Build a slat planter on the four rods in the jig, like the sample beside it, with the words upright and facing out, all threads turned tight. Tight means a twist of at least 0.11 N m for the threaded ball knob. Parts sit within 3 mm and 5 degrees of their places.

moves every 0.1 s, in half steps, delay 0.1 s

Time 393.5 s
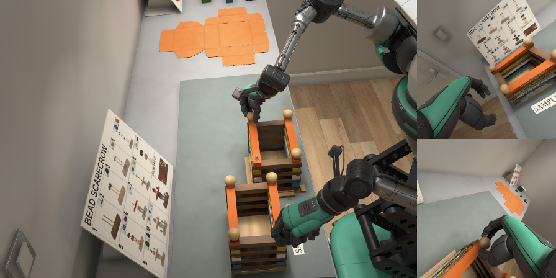C542 R510713516498600499468500595022t514527624i524564625m507564625r490541557l479541551e567650564 L528705397501600502600499503044t515483625i524424625m506423625r490460566l478461559e630678372

R502498498500608498500
R502498498500590498500e494524430
R502498498500556498500
R502498498500524500500
Re500498492
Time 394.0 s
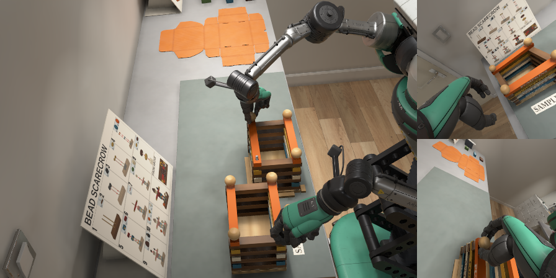C542 R510713516498600500541501591022t515527624i524565625m507564625r490542556l478542551e564657546 L528705397501600502600499503044t515483625i524424625m506423625r490460566l478461559e630678372

Rt501507498i499496499m499494498r500501500
hold
Rt501506499i499497499m499496499
R502498500500496500500t500503500i500499500m500498500
R502496500500492500500t500500501i501500500m501500500r500499500
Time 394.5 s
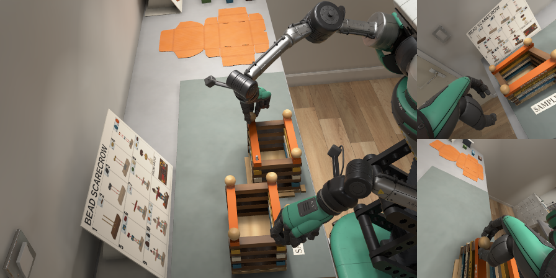C542 R510713516499600500541501591023t516526624i524565625m506564625r490543556l478542551e564657546 L528705397501600502600499503044t515483625i524424625m506423625r490460566l478461559e630678372

R500498500500476500500t500499500i500501500m501501500
R498498500500456500500t500499500i500502500m501502500
R498500500500424500500t500498499i500502499m500503499
R500498500500396500500t500495500i500505500m500506499r500500501l500500501e520448560
R500498500500382500500t499496500i500505500m499507499r500499504l500498504
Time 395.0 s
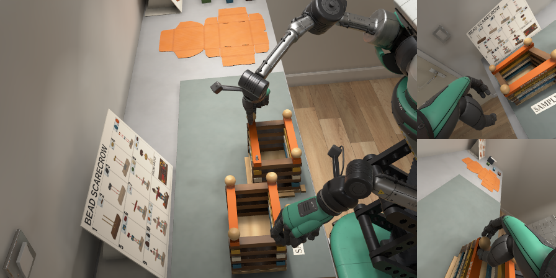C542 R510713516499600499502501600028t516524624i524568625m507568625r490542556l478542551e565652551 L528705397501600502600499503044t515483625i524424625m506423625r490460566l478461559e630678372

R502498502500378500500t499498500m500505500l501497504e530456590
R502500502500378500500m500501500r500499507l500499504
R502500502500376500500l500500502e534486606
R502500500500378500500r500500504l500500502
R502500500500378500500r500500502l500500502e534520608
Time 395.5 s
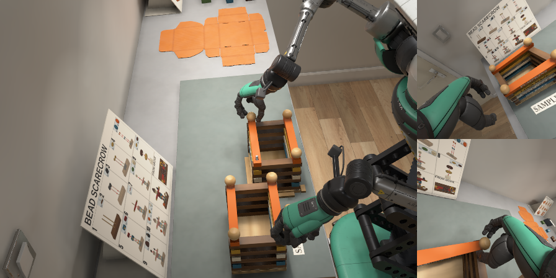C542 R510713516499600499413500548036t515521624i524572625m507572625r490540564l478540556e573643574 L528705397501600502600499503044t515483625i524424625m506423625r490460566l478461559e630679372

R502500500500382500500r500500502
R500500502498386500500l500500502
R500502502498394498500e516552566
R498500502498402498500l501499502
R498500500498406500500
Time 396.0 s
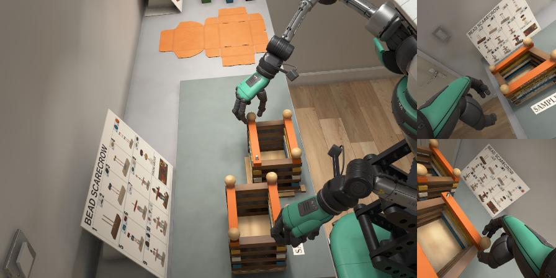C542 R510713516500600499412499453036t515521624i524572625m507572625r490540566l478540559e579652597 L528705397501600502600499503044t515483625i524424625m506423625r490460566l478461559e630678372

R498500500498406500500e480592520 Le500500498
R498502502498404500500e468594500
R498504506500398498500
R498502502500390498500
R500500498500384500500
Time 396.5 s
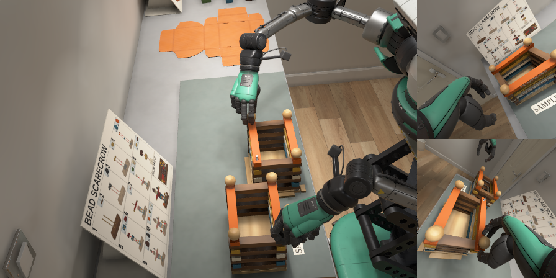C542 R510713517500600499477499403036t515521624i524572625m507572625r490540566l479539560e574670599 L528705398501600502600499503044t515483625i524424625m506423625r490460566l478461559e630679372

R500500496500378500500
R502500498500382500500e446506382
R502500498500396498500
R502498500502424500500
R502498500502460500500
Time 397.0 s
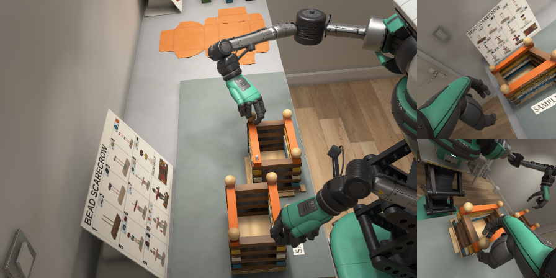C542 R510713516501600498567498426036t515521624i524572625m507572625r490540566l479539560e562675575 L528705397501600502600499503044t515483625i524424625m506423625r490460566l478461559e630679372

R500498502502486500500
R500500502
hold
R500500500502502500500t500505500i500495500m500496500
R500500500502504500500
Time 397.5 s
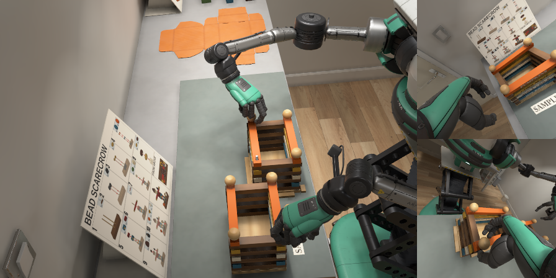C542 R510713516501600499575499434036t515521624i524572625m507572625r490540566l479539560e560675568 L528705397501600502600499503044t515483625i524424625m506423625r490460566l478461559e630679372

R500500502500506502500m500496500
R500500502500506502500t500499500i500495500m500496500
R500500502500508500500m500496500
R500500500500512500500i500495500m500496500
R500500500500526500500i499501500m500498500
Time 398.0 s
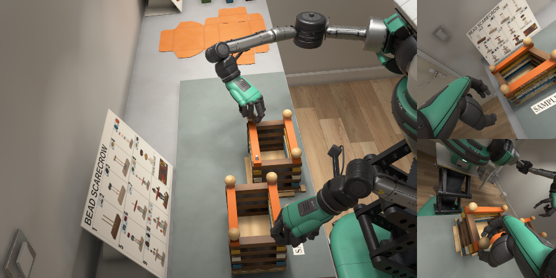C542 R510713516500600499571499430027t515524624i524565626m507566625r490540566l479539560e561675570 L528705397501600502600499503044t515483625i524424625m506423625r490460566l478461559e630679372

R500500500500548500500t500505499i499498499r500500499l500500499e516496558
R500500502500574500500t501511498i499495498m499496498r500500497l500500498
R500498504500598500500t501515497i499492498m499495498l501500497
R500498502498614500500t502513497m500494497r500500497e552488606
R502496502498620502500i499492498m500494498r500500497l501501497
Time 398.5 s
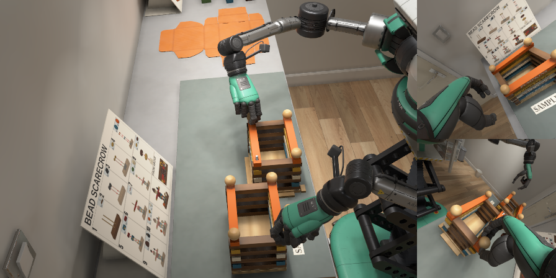C542 R510713516501600500510500401022t514528624i524565625m506565625r491540563l479539557e568674591 L528705397501600502600499503044t515483625i524424625m506423625r490460566l478461559e630678372

R502496500498616502500e554456572
R502498500498606502500i498491498r499500497l500500498
R502498498498600500500r499500497l500500498e534444522
R502498498498598500500
R502498500500596502500r500501497l500501498
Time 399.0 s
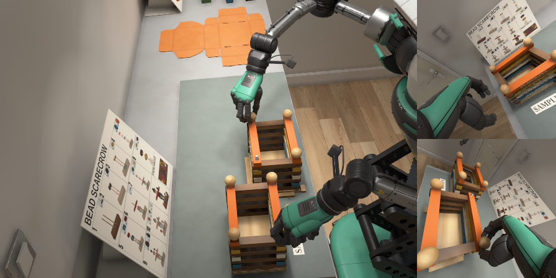C542 R510713516501600498432499426022t514527624i524564625m506564625r490540559l479540554e577665601 L528705397501600502600499503044t515483625i524424625m506423625r490460566l478461559e630679372

R502498498502598502500e496448468
R502498498502606500500
R500498498500614500500r500501499l500501499e474450428
R500498498502618502500
R500498498502620502500
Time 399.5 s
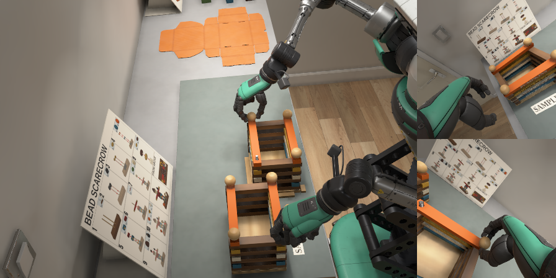C542 R510714516500600497400500508022t514527624i524564626m506564625r490541557l478541552e576653593 L528705397501600502600499503044t515483625i524424625m506423625r490460566l478461559e630678372

R500498498502620500500r500501499l500501499e462484390
R500498498502620500500e470484382
R500498498502620500500
R500496498502622500500e474520394
R500498498502622498500
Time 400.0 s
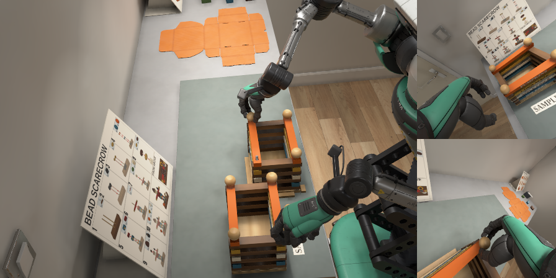C542 R510714516498600498457501590022t514527624i524564626m506564625r490542556l478542551e568649567 L528705397501600502600499503044t515483625i524424625m506423625r490460566l478461559e630678372

R500498498502616498500
R500498498500602498500e490536428
R500498500500578500500e498514436
R500496498500542500500t504513497r499501500
R500496498500514500500
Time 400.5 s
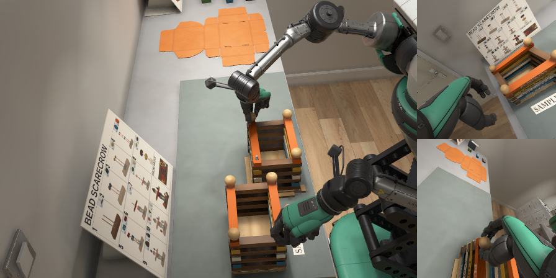C542 R510714516499600500540501592022t514527624i524564626m506564625r490542556l478542551e564657547 L528705397501600502600499503044t515483625i524424625m506423625r490460566l478461559e630679372

hold
hold
R500496500500498500500t502508499i499495499m500497499
R500496500500492500500t500501500i500499500m500499500
R500496500500474500500t500499500i500501500m500501500
R500498500500452500500t500499500i500501500m500502500e510468522
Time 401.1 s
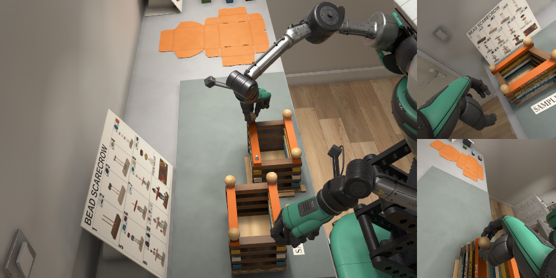C542 R510714516499600500540501592023t514527624i524565626m506564625r489543556l478542551e564657546 L528705397501600502600499503044t515483625i524424625m506423625r490460566l478461559e630679372

R500498500500420500500t500498500i500502500m500502500
R500498500500394500500t500498500i500503500m500502500
R502500500500380498500t500495500i500507500m500506500r500498502l500499502
R502500500500376498500r500499503l500499503
R502500500500376500500t501498500i500504499r500498507l501498506
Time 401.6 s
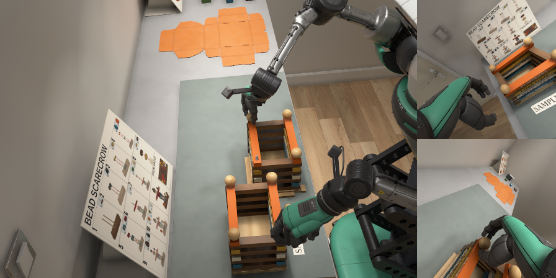C542 R510713516499600499469501595030t514523624i524569626m506569625r490543556l478542551e568647559 L528705397501600502600499503044t515483625i524424625m506423625r490460566l478461559e630678372

R502498500500376500500i500501499l501499503
R502498500500378500500r500500503
R502500502498378500500r500500502l500500502e536526612
R502500502498382500500r500500502
R500500502498386500500
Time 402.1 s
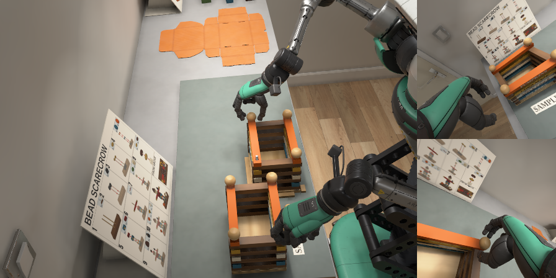C542 R510713516500600499401500517036t515521624i524573625m506573626r490541563l478540556e575647586 L528705397501600502600499503044t515483625i524424625m506423625r490460566l478461559e630678372

R498500502498394500500r500500502l500500502
R498502502498402498500e508550542
R498502502500408498500r500499501
R498500500500406498500l501499501e482574510 Le502500500
R498502502498402498500
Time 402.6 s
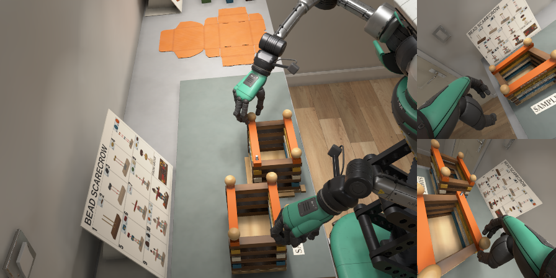C542 R510713516500600499432499426036t515521624i524573625m506573626r490540566l478540559e577663601 L528705397501600502600499503044t515483625i524424625m506423625r490460566l478461559e630678372

R500504502498396498500
R500502500498388500500
R500500498500382500500
R500500498500378500500e442516394
R500500498500384500500
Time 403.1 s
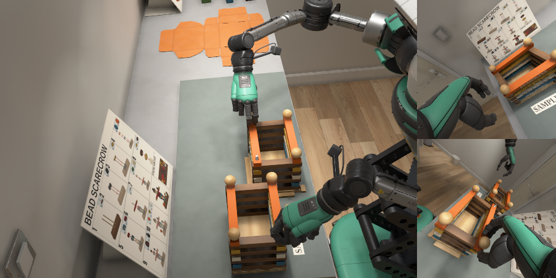C542 R510713517500600499511499401036t515521624i524573625m506573626r490540566l479539560e569674591 L528705397501600502600499503044t515483625i524424625m506423625r490460566l478461559e630678372

R500500500500396500500
R502498500502426500500
R502498500502462500500
hold
hold
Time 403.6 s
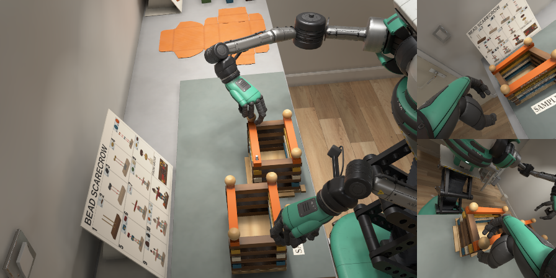C542 R510713516500600498575499434036t515521624i524573625m506573626r490540566l479539560e560675568 L528705397501600502600499503044t515483625i524424625m506423625r490460566l478461559e630678372

hold
hold
R500500500502504500500t500503500i500498500m500497500
R500500500502506500500t500505500i500496500m500495500
R500500500502506500500m500495500
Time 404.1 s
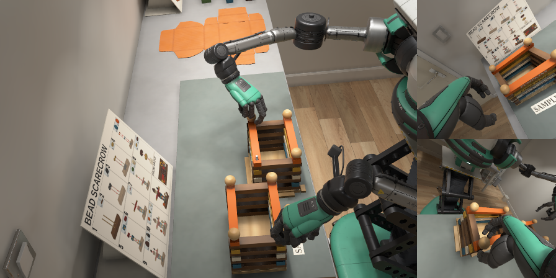C542 R510713516501600499575499434036t515522624i524572625m506572626r490540566l479539560e560675568 L528705397501600502600499503044t515483625i524424625m506423625r490460566l478461559e630679372

R500500500500508500500t500504500i500496500m500495500
R500500500500510500500t500504500i500496500m500495500
R502498500500516500500t500499500i500496500m500495500e508494524
R502498500500538500500i500496500m501499499
R500498502500564500500i500498500
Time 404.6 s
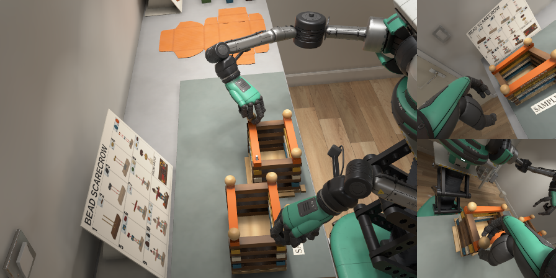C542 R510713516501600500569500428025t515526625i524566625m506565626r490540566l479539560e561675570 L528705397501600502600499503044t515483625i524424625m506423625r490460566l478461559e630678372

R500500504500590502500t501508499i500499500m500497499l500500499e536498602
R500500502500608502500t501513497i499497499m499493498r500500497l500500498
R502498502498618502500t501516496i499494498m499491497l501500497e558476604
R502498500498620502500r500500497
R502498500498612502500i499493498r500500497l501501497e550452558
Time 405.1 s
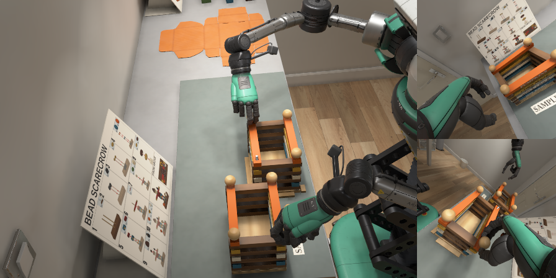C542 R510714516501600501499501400022t515528624i524565625m506564625r490540564l479539558e570673593 L528705397501600502600499503044t515483625i524424625m506423625r490460566l478461559e630678372

R502498498498604502500m500491497r500500497e540442530
R502498498498598502500t502513497r500500497l500500498
R502496498498596502500r500501497l500500498
R500498498500598500500e502446474
R500498498500604500500r500501497l500501498
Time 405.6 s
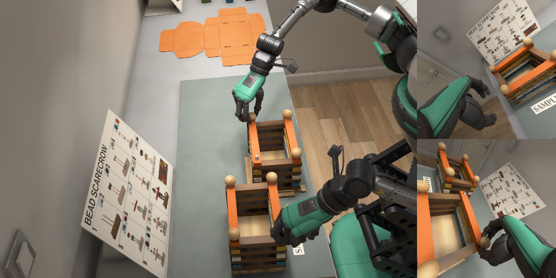C542 R510714516500600498420499440022t514528624i524565625m506564625r490540560l479540554e578660601 L528705397501600502600499503044t515483625i524424625m506423625r490460566l478461559e630678372

R500498498502612502500
R500498498502618502500e470454416
R500498498502620502500m500492497r500501499l500501499
R500498498502620502500e464474390
R498498498502622500500
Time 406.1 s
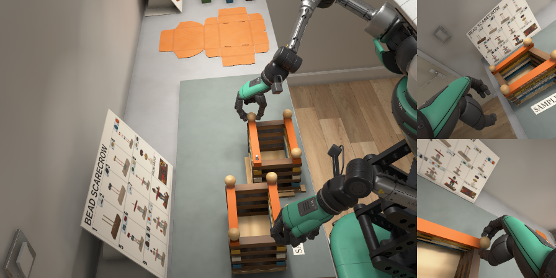C542 R510714516500600498409501541022t514528624i524565625m506564625r490541557l478541552e571648579 L528705397501600502600499503044t515483625i524424625m506423625r490460566l478461559e630678372

R498498498502622500500r500501499e468506388
R500498498502622500500e474516394
R500498498502622500500e478526398
R500496498502620500500
R500498498502608500500
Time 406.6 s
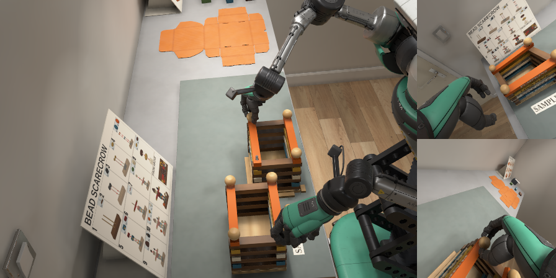C542 R510714516499600498481501598022t514527624i524564625m506564625r490542556l478541551e566651558 L528705397501600502600499503044t515483625i524424625m506423625r490460566l478461559e630678372

R500498500502592500500e494530432
R500498500502558500500
R500496498
hold
hold
